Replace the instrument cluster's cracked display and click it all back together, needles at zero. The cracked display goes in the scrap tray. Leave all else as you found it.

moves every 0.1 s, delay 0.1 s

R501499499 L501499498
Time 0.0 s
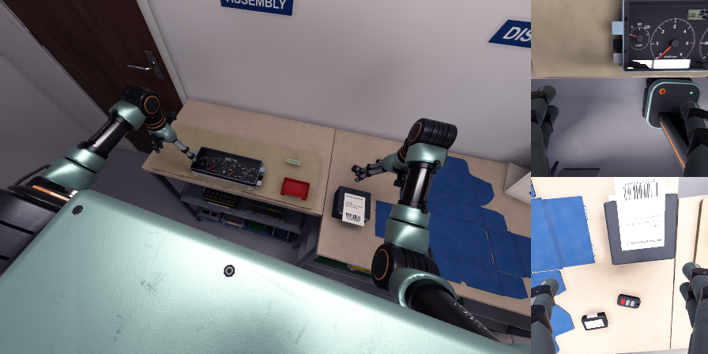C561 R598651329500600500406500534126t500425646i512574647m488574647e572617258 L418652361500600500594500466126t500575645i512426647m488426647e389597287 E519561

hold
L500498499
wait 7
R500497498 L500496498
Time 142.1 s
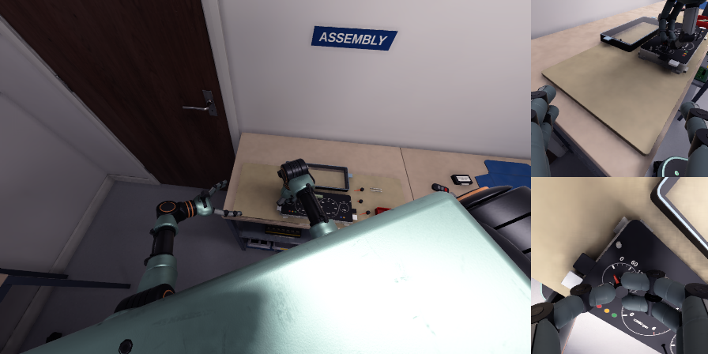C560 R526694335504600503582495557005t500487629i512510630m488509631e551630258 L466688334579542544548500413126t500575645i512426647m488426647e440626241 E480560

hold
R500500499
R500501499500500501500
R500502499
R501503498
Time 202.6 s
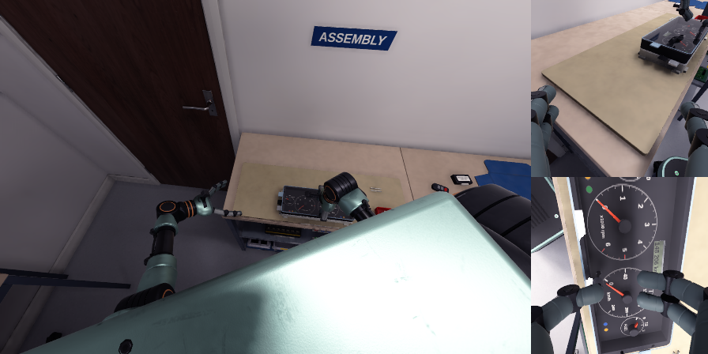C560 R556686325502599516513484598048t500467634i512532636m488532636e590620245 L466688334579542544548500413126t500575645i512426647m488426647e440626241 E480560

R502476496499500500500t500455508i500526511m500526511
R509467495495500500500t500477503i500526504m500526504
R515462494491500501500t500489501i500524501m500525501
R517468495490500502500t500498502i500517500
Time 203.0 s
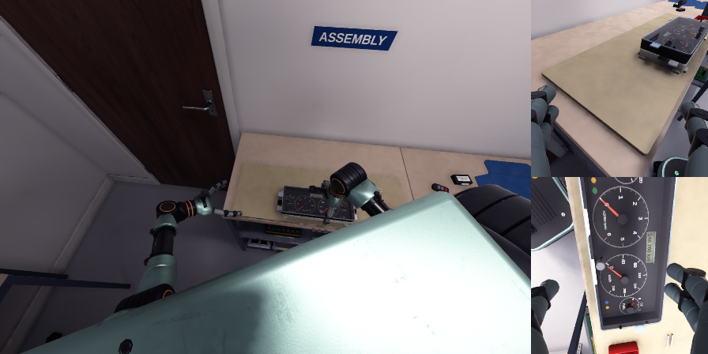C560 R559673324501600509513491599123t500426644i512566647m488566647e604613254 L466688334579542544548500413126t500575645i512426647m488426647e440626241 E480560

R515477496491500501500
R509488497494500500500
hold
R499498497
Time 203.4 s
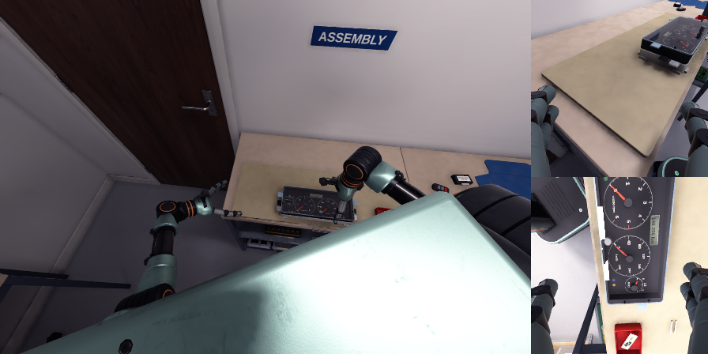C560 R563667322501600500513500599126t500425645i512574647m488574647e613604261 L465688334579542544548500413126t500575645i512426647m488426647e439626240 E480560

hold
hold
hold
hold
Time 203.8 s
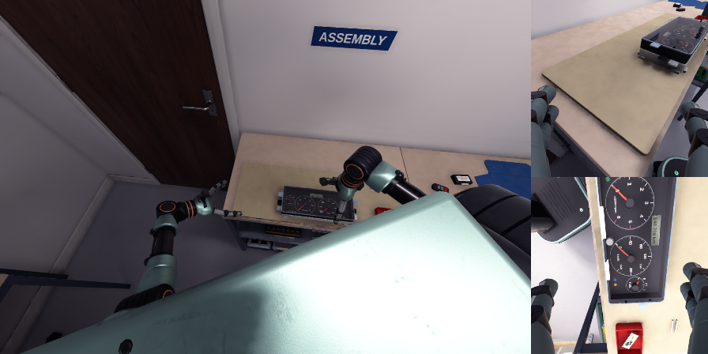C560 R563667322501600500513500599126t500425645i512574647m488574647e613604261 L466688334579542544548500413126t500575645i512426647m488426647e440626241 E480560

hold
hold
hold
hold
hold
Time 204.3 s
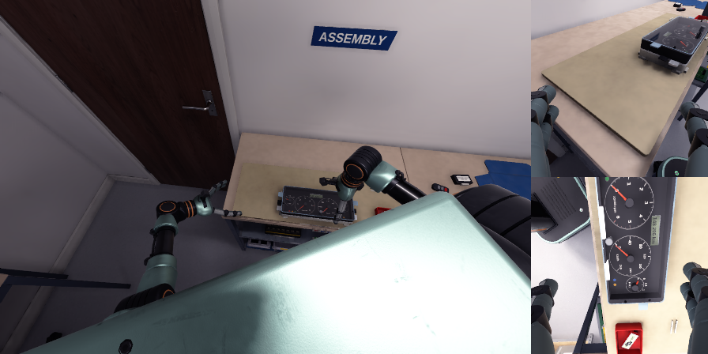C560 R563667322501600500513500599126t500425645i512574647m488574647e614604261 L466688334579542544548500413126t500575645i512426647m488426647e440626241 E480560

hold
hold
hold
hold
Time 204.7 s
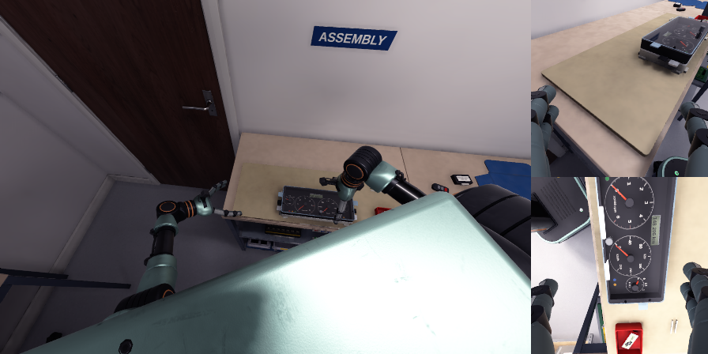C560 R563667322501600500513500599126t500425645i512574647m488574647e613604261 L466688334579542544548500413126t500575645i512426647m488426647e440626241 E480560

hold
hold
hold
hold
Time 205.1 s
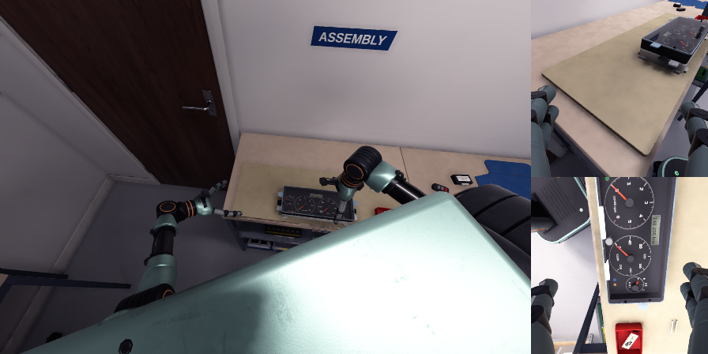C560 R563667322501600500513500599126t500425645i512574647m488574647e613604261 L466688334579542544548500413126t500575645i512426647m488426647e440626241 E480560

done
